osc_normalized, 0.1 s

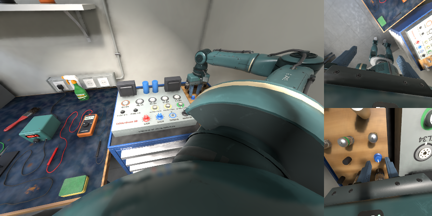R 280 -593 65, 0 0 -100, 56 83 0, 37. L 360 142 490, 0 0 -100, 0 -100 0, 110. Base. Head -49 44. Camera 82 -62 458, 46 -54 -70, -76 -65 0

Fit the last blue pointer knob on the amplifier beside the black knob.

[0.000, -0.001, -0.026, 0.000, 0.000, 0.000, 0.32, 0.000, 0.000, 0.000, 0.000, 0.000, 0.000, -1.00, 0.000, 0.000, 0.000, 0.000, 0.000]
